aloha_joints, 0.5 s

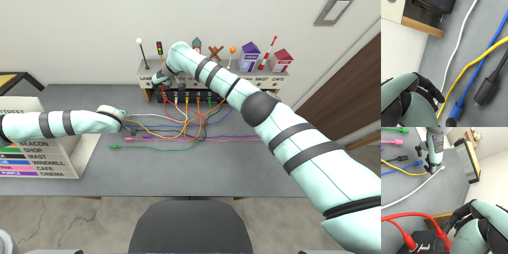R joints 89 11 -50 51 93 -70 -28, 627 128 117, 33 0 -94, 0 100 0, 3, tips 16 26 90, 16 46 91, 6 38 52. L joints 70 75 -81 121 58 -93 97, 501 320 18, -1 42 -91, -100 -1 0, 16, tips 14 -19 91, 14 -59 92, 6 -37 62. Torso joints 195. Base. Head 0 46. Camera 169 2 501, 55 0 -83, 0 -100 0
[1.228, 1.305, -1.406, 2.108, 1.020, -1.620, 1.701, 0.20, 0.014, -0.019, 0.091, 0.014, -0.059, 0.092, 0.006, -0.037, 0.062, 1.547, 0.185, -0.870, 0.886, 1.632, -1.215, -0.484, 0.04, 0.016, 0.026, 0.090, 0.016, 0.046, 0.091, 0.006, 0.038, 0.052, 0.195, 0.000, 0.000, 0.000, 0.003, 0.798]

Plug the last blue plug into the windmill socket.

[1.213, 1.269, -1.450, 2.068, 0.962, -1.588, 1.725, 0.08, 0.015, -0.025, 0.091, 0.015, -0.049, 0.092, 0.006, -0.037, 0.062, 1.555, 0.171, -0.858, 0.836, 1.641, -1.211, -0.525, 0.01, 0.016, 0.038, 0.085, 0.018, 0.035, 0.084, 0.006, 0.038, 0.052, 0.194, 0.000, 0.000, 0.000, 0.005, 0.796]
